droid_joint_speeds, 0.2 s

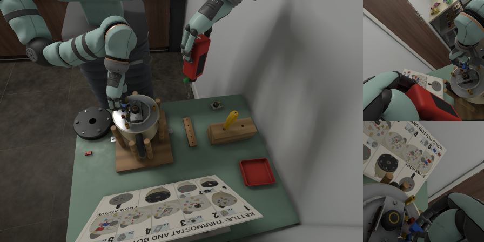R joints 38 -4 -50 97 57 -158 148, 395 42 222, 0 0 -100, 90 -45 -1, 7, tips 12 30 104, 17 49 105, 4 50 105. L joints 39 69 -13 117 123 -97 22, 409 252 420, 0 0 -100, -58 82 0, 36, tips 10 -14 104, 17 -62 105, 4 -63 105. Torso joints 382. Base. Camera 740 130 693, -47 17 -87, 19 98 8

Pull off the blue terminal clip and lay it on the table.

[0.19, 0.47, 0.08, 0.41, 0.38, 0.10, -0.29, 1.00, 0.003, -0.011, 0.000, 0.000, 0.005, 0.000, 0.000, 0.000, 0.000, 0.02, -0.01, -0.02, 0.00, -0.01, 0.00, 0.01, 0.74, 0.000, 0.000, 0.000, 0.000, 0.000, 0.000, 0.000, 0.000, 0.000, 0.000, 0.000, 0.000, 0.00]
